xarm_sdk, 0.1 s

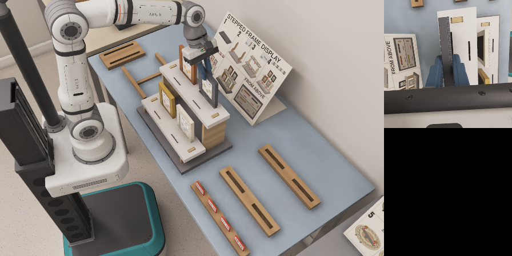R 501 2 337, 17 -28 -95, -96 -28 -9, 14. Base. Camera 205 -872 1252, 16 58 -80, 96 -27 0
arm.set_servo_cartesian([500.7, 2.2, 336.9, -174.7, -18.2, -75.3])
arm.set_gripper_position(106)
base.move(0.0, 0.0, 0.0)

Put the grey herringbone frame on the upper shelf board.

arm.set_servo_cartesian([499.2, 1.8, 332.9, -174.7, -18.2, -75.3])
arm.set_gripper_position(0)
